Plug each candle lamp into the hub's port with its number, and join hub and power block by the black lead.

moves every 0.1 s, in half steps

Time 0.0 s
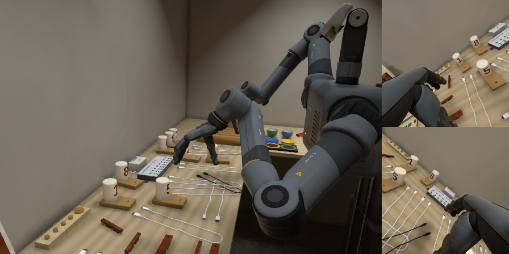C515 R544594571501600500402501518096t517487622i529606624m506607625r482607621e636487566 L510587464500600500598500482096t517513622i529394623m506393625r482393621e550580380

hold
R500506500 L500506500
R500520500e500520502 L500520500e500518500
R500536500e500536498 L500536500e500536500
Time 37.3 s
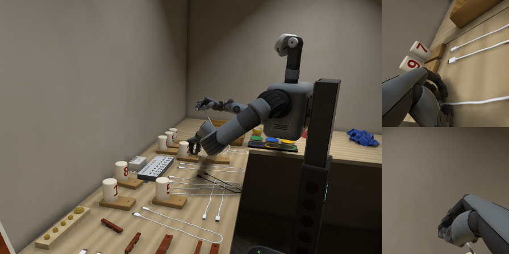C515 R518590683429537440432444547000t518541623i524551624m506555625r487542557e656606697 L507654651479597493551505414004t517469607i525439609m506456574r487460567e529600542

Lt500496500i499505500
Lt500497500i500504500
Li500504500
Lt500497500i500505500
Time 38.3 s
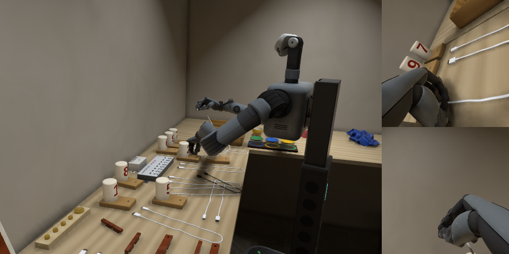C515 R518590683429537440432444547000t518541623i524551624m506555625r487542557e656606697 L507654651479597493551506414000t517462608i524450609m506456574r487460567e529600542

Lt501491495i499508494
L502504498i499508495m500500497r500500497
Lt501492496m500500497r500500497
Lm500500497r500500497
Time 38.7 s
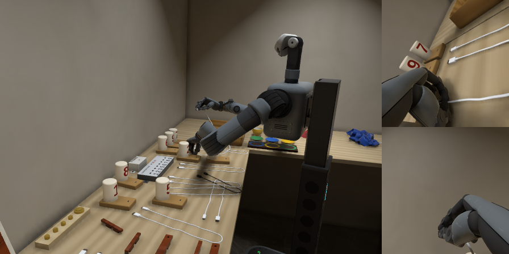C515 R518590683429537440432444547000t518541623i524551624m506555625r487542557e656606697 L507654651479597493551506414000t517462608i524450609m506456571r487460563e529600542

Lm500500497r500500497
L505502505m500500497r500500497
L516500517m500500497
L524500525m500500497r500499497
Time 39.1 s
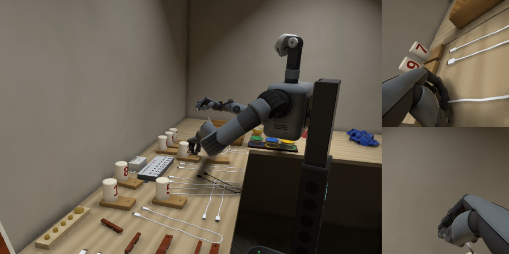C515 R518590682429537441432444547000t518541623i524551624m506555625r487542557e656606697 L509654652479598493551505414000t517462608i524450609m506456567r487460560e530600544

L527500529m500500497
L525500527m500499498
L525500527r500499499
L519500520t501493497i500506496r500499500
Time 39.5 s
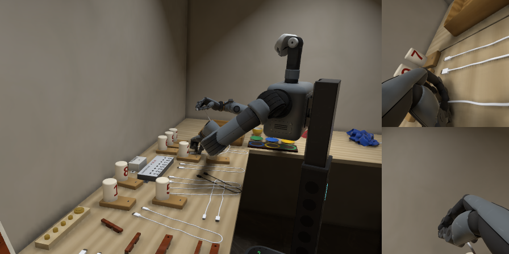C515 R518590683429537440432444547000t518541623i524551624m506555625r487542557e656606697 L514654658479597493551505414000t517462608i524450609m506455564r487458557e531602550

L510500510t500499498i500499498m500501504r500501504
Lt500505500i501491500m500501508r500501505
Lt500508500i501489500m500499508r500501505
Li501490501m500500506r500500506
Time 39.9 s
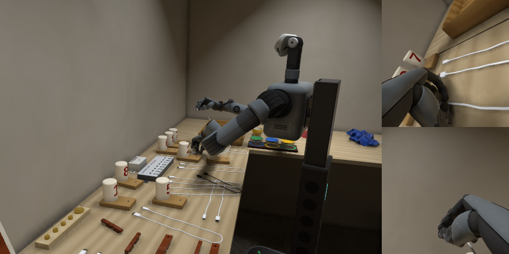C515 R518590683429537440432444547000t518541623i524551624m506555625r487542557e656606697 L516654659479597493551505414000t517466607i525442608m506456571r487459562e531603551

Lm500500504r500501505
hold
hold
L500490500500502500500t500505500i500495500
